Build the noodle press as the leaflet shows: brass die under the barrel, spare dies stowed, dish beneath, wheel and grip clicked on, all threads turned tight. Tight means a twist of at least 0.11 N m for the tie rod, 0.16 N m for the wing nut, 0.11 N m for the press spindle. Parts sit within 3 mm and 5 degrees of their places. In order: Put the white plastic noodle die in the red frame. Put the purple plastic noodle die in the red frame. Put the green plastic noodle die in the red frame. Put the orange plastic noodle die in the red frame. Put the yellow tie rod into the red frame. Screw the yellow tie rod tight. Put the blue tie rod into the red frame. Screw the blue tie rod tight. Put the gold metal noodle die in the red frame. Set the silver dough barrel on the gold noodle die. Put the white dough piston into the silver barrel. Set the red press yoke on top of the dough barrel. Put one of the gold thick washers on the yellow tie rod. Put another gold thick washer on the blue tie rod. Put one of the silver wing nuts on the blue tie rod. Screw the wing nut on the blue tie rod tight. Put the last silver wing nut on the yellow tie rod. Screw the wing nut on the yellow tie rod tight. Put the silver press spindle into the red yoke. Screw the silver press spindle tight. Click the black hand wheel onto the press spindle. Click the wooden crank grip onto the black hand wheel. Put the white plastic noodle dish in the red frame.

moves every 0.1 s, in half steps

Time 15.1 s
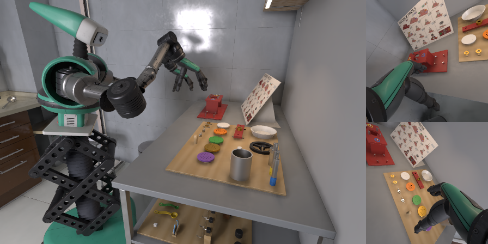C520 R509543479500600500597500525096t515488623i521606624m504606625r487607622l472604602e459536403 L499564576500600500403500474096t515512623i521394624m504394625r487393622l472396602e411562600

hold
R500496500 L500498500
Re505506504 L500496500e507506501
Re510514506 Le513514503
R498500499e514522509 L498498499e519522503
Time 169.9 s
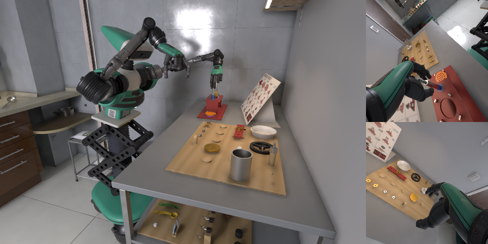C520 R493528476505600498595495471079t515500624i524593626m507594625r490540566l479539560e419535439 L551562593500600500521500598025t515473624i524434625m506433625r490460563l478460557e490532657

L499500502500440500500r500500502
L499498502500414500500r500500502l500500501e452500554
L499498502500398500500l500500501
L497498500498392499500
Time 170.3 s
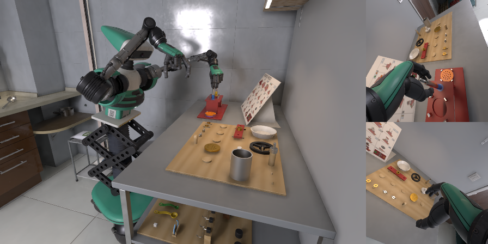C520 R493528476505600498595495471079t515500624i524593626m507594625r490540566l479539560e419535439 L551562593499600501467499594025t515473624i524434625m506433625r490460566l478460558e482532667

L498498499500390497500
L500498497500390497500l501501501e481484510
L501498498500390500500
L500498500500390500500
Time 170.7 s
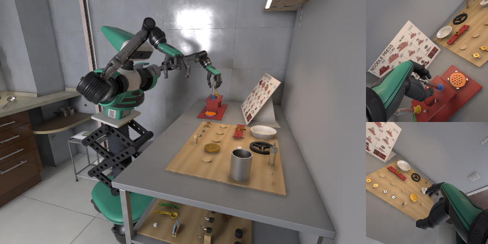C520 R493528476505600498595495471079t515500624i524593626m507594625r490540566l479539560e419535439 L550562593499600500410499544025t515473624i524434625m506433625r490460566l479461559e478530670

L500496500500388500500e526456459
L500498500501388498500
L500498500503388500500e540444427
L500500500502390501500
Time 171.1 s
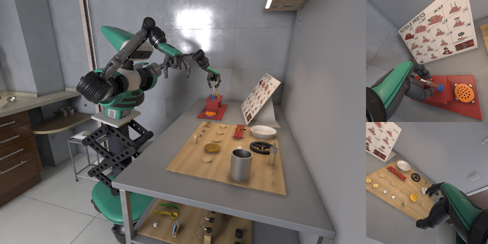C520 R493528476505600498595495471079t515500624i524593626m507594625r490540566l479539560e419535439 L550562593500600499406499467025t515473624i524434625m506433625r490460566l479461560e484521660

L501498498502390501500e542456407
L498500499502388501500
L498500499503388503500t500496500i499504500m500504500e534470400
L498500499503390503500m500505500e525468398
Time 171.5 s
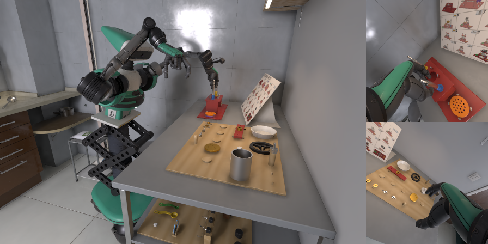C520 R493528476505600498595495471079t515500624i524593626m507594625r490540566l479539560e419535439 L550562593500600499457499410023t516472624i524435625m506434625r490460566l479461560e492514641

L498498499502396501500t499496500i500504500m500505500e514470405
L498498499502414501500t499496500i500504500m500505500e504476420
L500498500500440500500t500496500i500504500m500505500e500480440
L500496500500470500500t500496500i500504500m500504500
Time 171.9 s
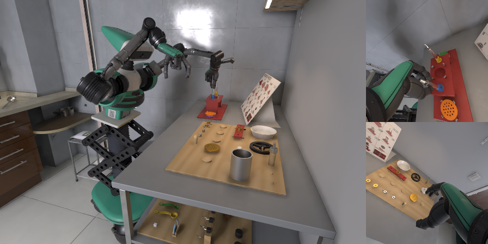C520 R493528476505600498595495471079t515500624i524593626m507594625r490540566l479539560e419535439 L550562592500600500517500401012t515467624i524440625m506441625r490460566l479461560e493508625

L499498502500500500500t501498499i500501499m500501499
L499500502500532500500t501490496i499504498m500504497r500500498l500500498
L499500502500564500500t502482493i498507497m500507496r500500497
L499498502500596500500t502480492i498508497m500508496r500500497l501500497
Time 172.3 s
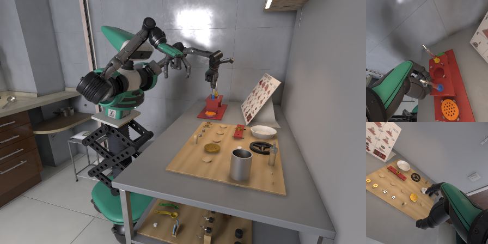C520 R493528476505600499595495471079t515500624i524593626m507594625r490540566l479539560e419535439 L550562592500600500499500400008t516465623i523442624m506443624r490460564l479461558e491507628

L499498502500616500500t501481493r500500497
L499498502500624500500t501482494r500500497l501499498e471528612
L499498502500626500500r500500497l500500498e476560618
L500498503500624500500i499509497r500500497l500500498
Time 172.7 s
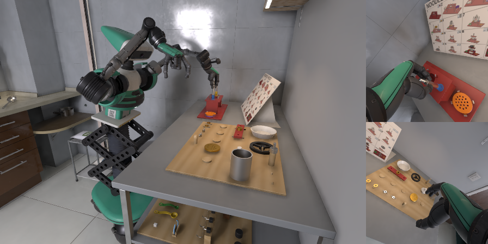C520 R493528476505600499595495471079t515500624i524593626m507594625r490540566l479539560e419535439 L550562592499600500423499436008t516464624i523441625m506443624r490460561l479460555e486512649

L500498503500624500500
L500498500498626499500t500482493r500499497l500499498
L500498500498624499500
L500498500498618499500e474546543
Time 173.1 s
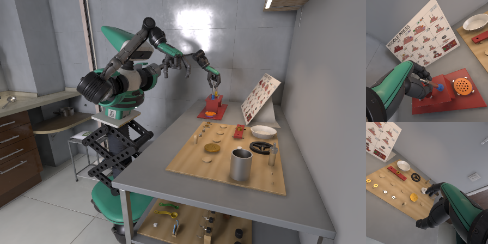C520 R493528476505600498595495471079t515500624i524593626m507594625r490540566l479539560e419535439 L550562593499600501402499519008t516464624i524441625m506442624r490459557l479460553e479526667

L500500500500612500500r499499499l500499499
L500500500499608502500
L500498500499608502500
L500500500499612502500t500483493r500499499l500499499
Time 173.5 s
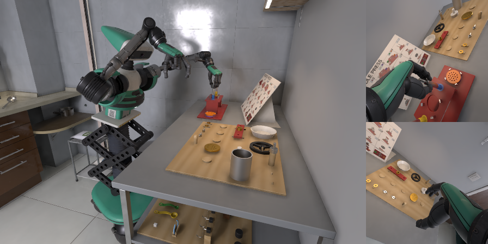C520 R493528476505600498595495471079t515500624i524593626m507594625r490540566l479539560e419535439 L550562593499600501444499583008t516464624i524442625m506442624r490458557l478459552e479531669

L500500500500618500500
L498500499498606499500
L498498499498584499500
L497498500500554500500
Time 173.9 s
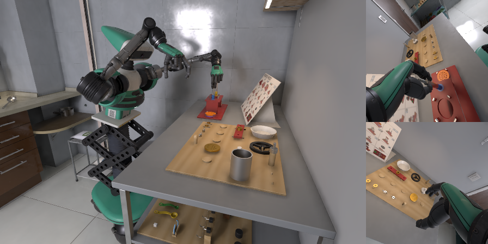C520 R493528476505600498595495471079t515500624i524593626m507594625r490540566l479539560e419535439 L551562593500600500513500599008t515465623i524442625m506442624r490458556l478458551e488532659

hold
L497498500500506500500
L497498500
Lt500483494i499507498r500499500
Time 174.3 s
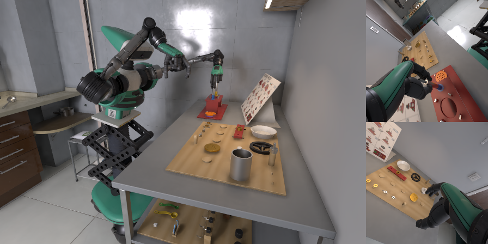C520 R493528476505600498595495471079t515500624i524593626m507594625r490540566l479539560e419535439 L551562593500600499524501597008t515465623i524442625m506442624r490458556l478458551e490532657

Lt500492498i499503499m500504499
Lt500501500i499500500m500499500r500501500
Li500499500r500501500
Lt500501500i500498500m500498500
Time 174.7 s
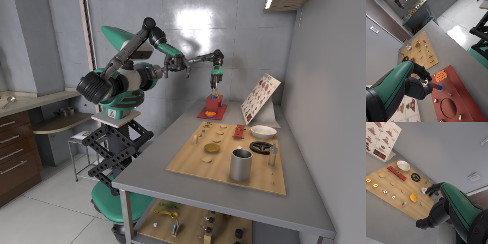C520 R493528476505600498595495471079t515500624i524593626m507594625r490540566l479539560e419535439 L551562593500600499524501597011t515467624i523441625m506441625r490458556l478458551e490532657

Lt500501500i500498500m500498500
Lt500502500i500496500m500497500
Lt501505500i500495500m500494500r500501502l500501501
Li500495500r500501506l501502505
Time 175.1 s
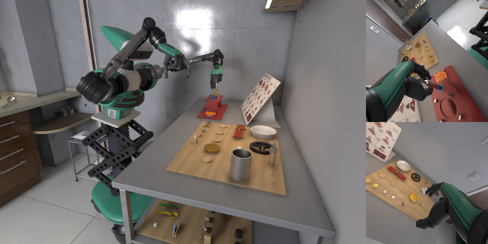C520 R493528476505600498595495471079t515500624i524593626m507594625r490540566l479539560e419535439 L550562593500600499524501597020t515471624i523436625m506436625r490459557l478459552e490532657

Lr500500505l500501503
Lr500501503l501502505
L500500500500484500500m500499501r500500502l500501504
L500500500500460500500r500500502
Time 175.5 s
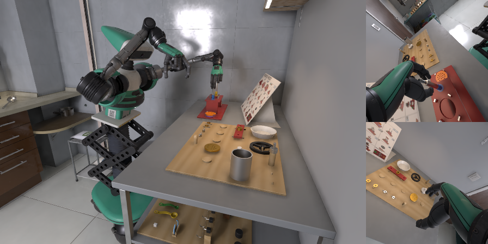C520 R493528476505600499595495471079t515500624i524593626m507594625r490540566l479539560e419535439 L551562593500600500516500599024t515472624i523434625m506433625r490459562l478461558e490532658

L499498502500432500500r500500502l500500502
L499498502500408500500r500500502e448500556
L499498502500394500500t500501501r500500502l501500501
L498498499498390499500
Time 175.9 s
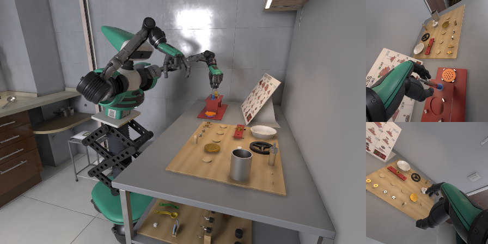C520 R493528476505600498595495471079t515500624i524593626m507594625r490540566l479539560e419535439 L550562593499600500452499588025t515473624i523434625m506433626r490459565l479461559e481532668

L498498499498390499500r500501501
L500498497498390499500e488484505
L500498500500390500500
L498498499501390498500e517460470
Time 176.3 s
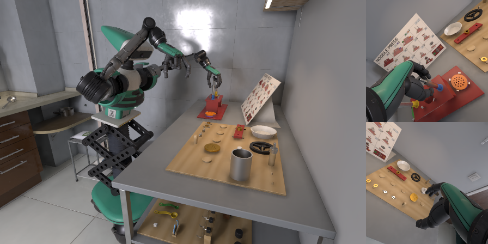C520 R493528476505600498595495471079t515500624i524593626m507594625r490540566l479539560e419535439 L550562593499600499404499529025t515473625i523434625m506433626r490460566l479461559e478530670

L500500500501388498500
L501498498503388500500e540446434
L501498498502390501500
L500498500503390500500e543448411
